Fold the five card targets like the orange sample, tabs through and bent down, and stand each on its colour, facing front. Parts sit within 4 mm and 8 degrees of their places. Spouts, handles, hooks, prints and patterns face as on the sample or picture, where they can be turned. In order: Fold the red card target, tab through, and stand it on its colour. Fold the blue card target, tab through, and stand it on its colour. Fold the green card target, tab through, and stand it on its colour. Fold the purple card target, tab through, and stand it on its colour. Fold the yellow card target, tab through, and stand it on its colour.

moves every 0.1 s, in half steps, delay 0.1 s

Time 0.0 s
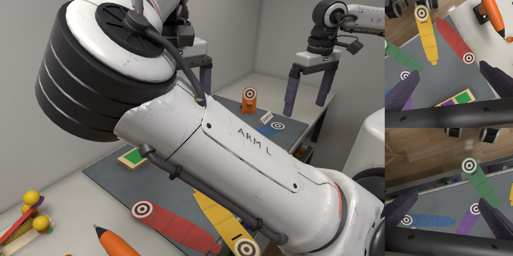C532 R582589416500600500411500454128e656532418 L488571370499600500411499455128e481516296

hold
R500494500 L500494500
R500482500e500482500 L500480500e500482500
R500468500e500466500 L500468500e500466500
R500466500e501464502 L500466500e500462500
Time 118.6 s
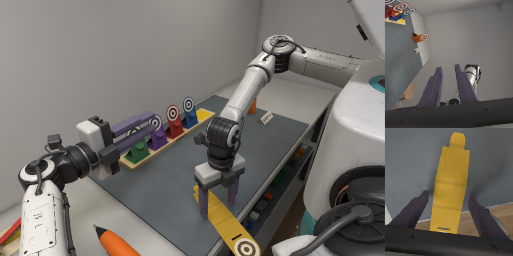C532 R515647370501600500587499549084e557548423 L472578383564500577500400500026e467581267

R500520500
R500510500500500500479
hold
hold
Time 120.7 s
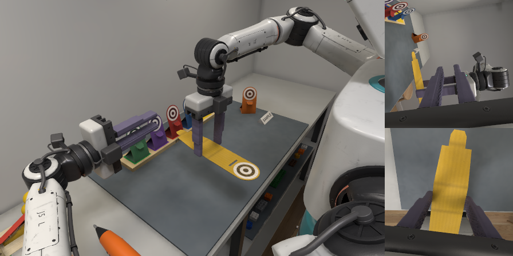C532 R508603392500600500571500570069e571531432 L474578385564500577500400500022e467581267

R492404535502486499500 L545500556
R495418522502490499500 L547500557
R497436512 L540500552
R498458505 L530502539
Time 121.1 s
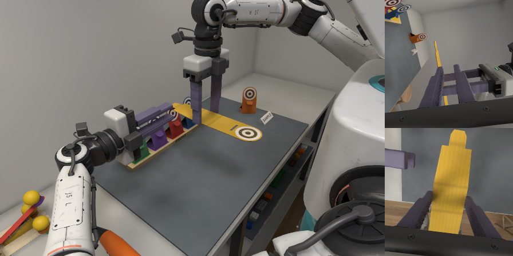C532 R506583399500600500564500577069e574524431 L483578397564500577500400500022e467583274

R501474502500500500500 L518500524
R500488500 L509500509
hold
L500502500
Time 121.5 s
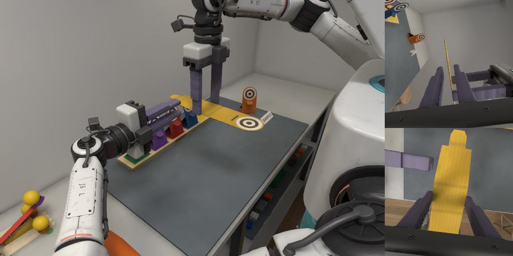C532 R506577399500600500564500577069e574522429 L487578401564500577500400499022e467584278

hold
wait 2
L507500510
L514500520
L523500529
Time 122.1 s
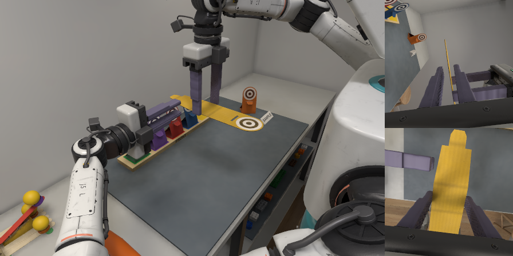C532 R506578399500600500564500577069e574522429 L488578402564500577500400500022e467584279

L526500536
L526500532
L518500523
L510500511
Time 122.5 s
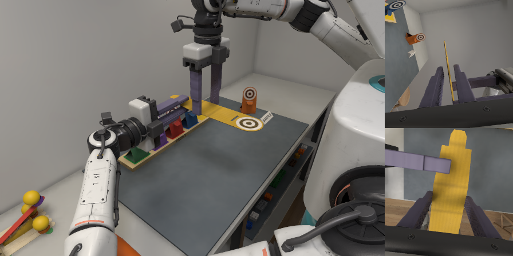C532 R506578399500600500564500577069e574522429 L493578409564499577500400499022e467585284

hold
hold
L500500500500500500478
hold
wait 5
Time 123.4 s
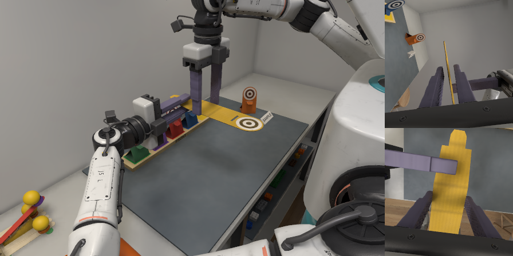C532 R506578399500600500564500577069e574522429 L494578410564500577500400499022e467585285

hold
hold
hold
R500500500500500500517
hold
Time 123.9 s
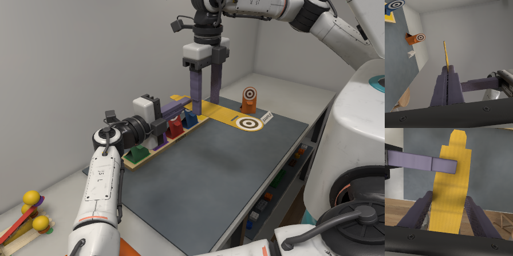C532 R506578399500600500564500577069e574522429 L494578410564500577500400500000e467585285

hold
hold
hold
hold
R500496500
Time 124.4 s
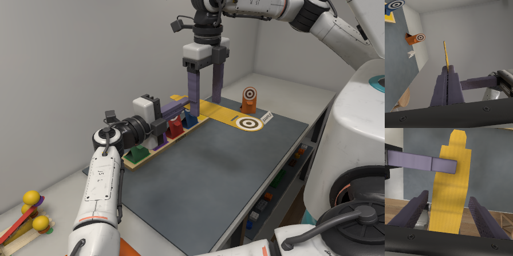C532 R506578399500600500564500577086e574522429 L494578410564500577500400499000e467585285

R500478500
R498460501500500500460 L500500500501500502500
R490452507500500500460 L500500500511500514500
R477450518500500500460 L500500500524500531500
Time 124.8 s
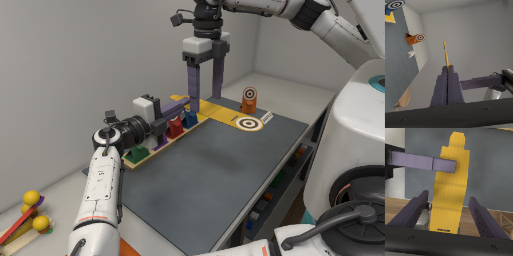C532 R506573399500600500564500577086e574520428 L494578410564500577500400499000e467585285

R461456530 L500500500539500550500e504510505
R448462540 L500500500553500563500
R447464543501500502500 L498500501560500573500
R454468538 L500502500561498577500
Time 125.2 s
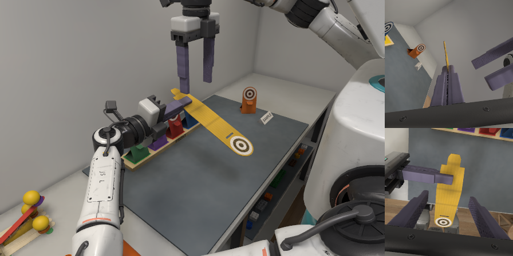C532 R498563405501600499564500577086e568518421 L494578410564500577534410471000e469587286

R460484532503500501460 L500500500555498569500
R465500528503500501460 L500500500545500556500
R469514524501500502467 L500500500534500543500
R476524520 L500500500525500530500
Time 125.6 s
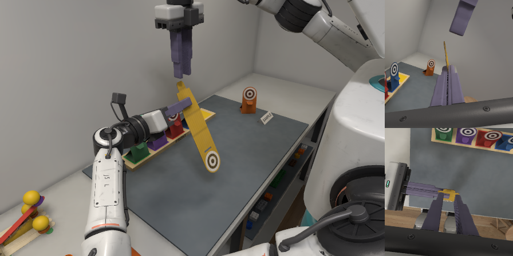C532 R489559412500600499564500577013e559519411 L494578410564500577570457443000e471592288

R487532511 L500498500514500515500
R498534501
R512522492
R524504482
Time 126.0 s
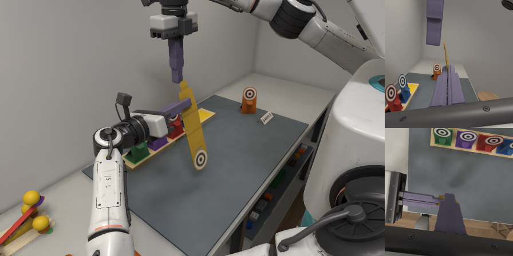C532 R486566415500600500564500577000e558522412 L494578410564500577575475438000e472594288

R529494477
R530492475
R527498478 L498500501
R523506482e519490515
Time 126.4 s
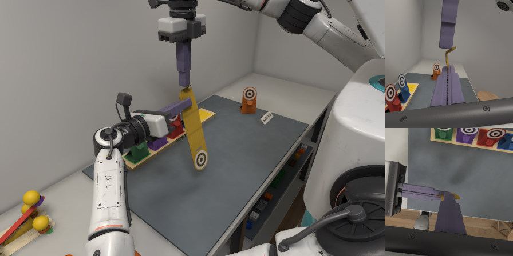C532 R492566410499600500564500577000e564520419 L494578410564500577574474438000e472594288

R514516489
R510524493
R505526496
R503522496
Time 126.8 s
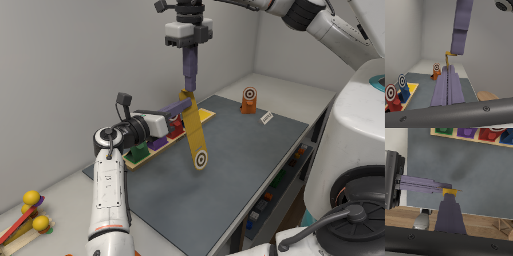C532 R496569408499600500564500577000e567520422 L494578410564500577574474438000e472594288

hold
R502502499
R507494497
R512486492500500500540 L500500500496500497500
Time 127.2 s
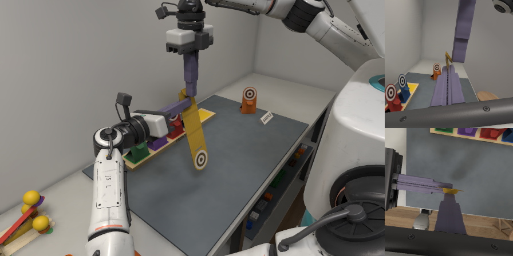C532 R496571407500600500564500577000e568521423 L494578410564500577574474438000e472594288

R513472489504500503540 L500500500489500487500
R511460490506500508540 L500500500481500474500
R496450502512500516540 L500500500468502462500
R481446516520500524540 L500500500459502451500
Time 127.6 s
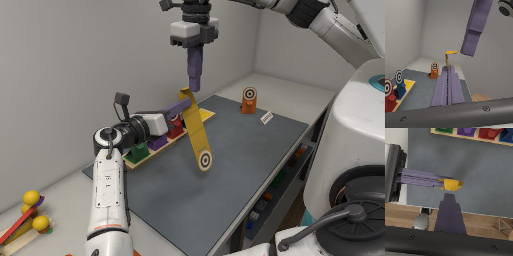C532 R499566405497600502564500577008e571517424 L494578410564500577571462441000e472593288

R473446522522500527540 L500500500451500439500
R469446524522500527540 L500500500446500433500
R467446525522500527539 L500500500444500429500e487472491
R469444524522500527500 L498500501444500429500
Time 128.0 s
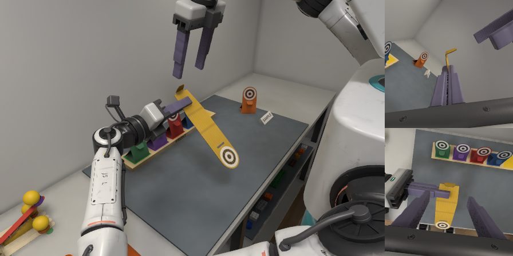C532 R493554409478596518564500577088e576511422 L494578410564500577544418463000e470589287

R468442526523500529500 L500500500442500430500
R468440526523500529500 L500500500442500430500
R469442524522500527500 L500500500444500429500
R472448520521498525500 L500500500443500428500
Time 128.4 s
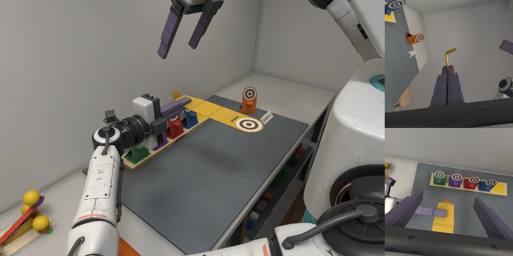C532 R487541415459584534564500577108e580506421 L494578410564500577493400506000e467583285

R479460517516498519500 L500500500441502428500
R487474511511500513500 L500500500442502430500
R494488505 L500500500444500429500
L500500500444500429500
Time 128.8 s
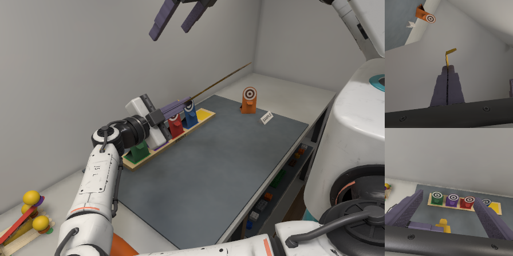C532 R482532419447573544563500577108e583503421 L494578410564500577445430546000e465578285

L500500500442502430500
L498500501443500432500
L500500500450500438500
L500500500455500444500
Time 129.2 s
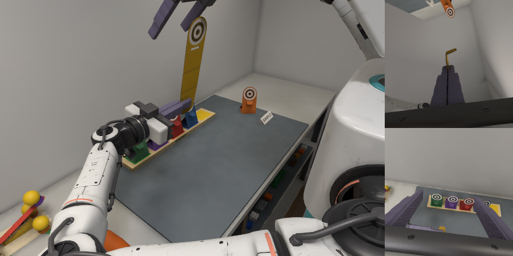C532 R482531419447572544563500577108e583503421 L494578410564500577423491564000e464572285

L500500500463500456500
L500500500474500468500
L500500500488502484500
L500500500497502495500
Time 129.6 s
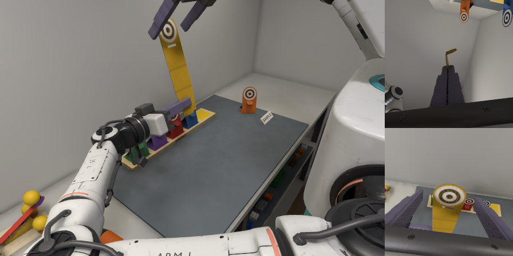C532 R482532419447572544563500577108e583503421 L494578410563500577428535559000e463568285

hold
hold
R495504504501500502474
R491510509
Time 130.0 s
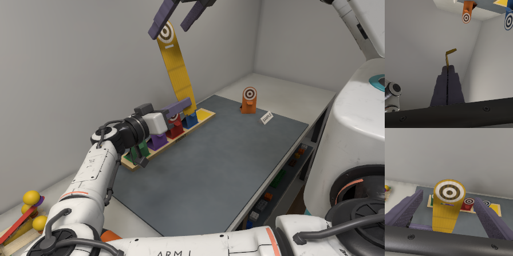C532 R482532419447572544563500577108e583503421 L494578410564500577429538560000e463568285

R485518514501502502500 L500500500
R481520516
R484518512
R488512508
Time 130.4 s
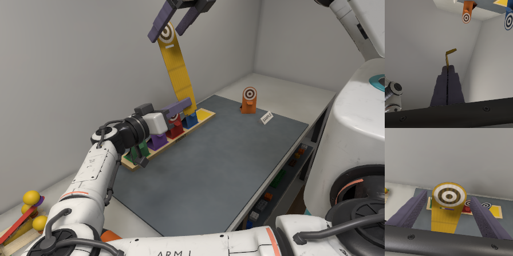C532 R479535422446571545564500577082e581505421 L494578410564500577429538560000e463569285

R494506505
hold
hold
R500500500500500500479
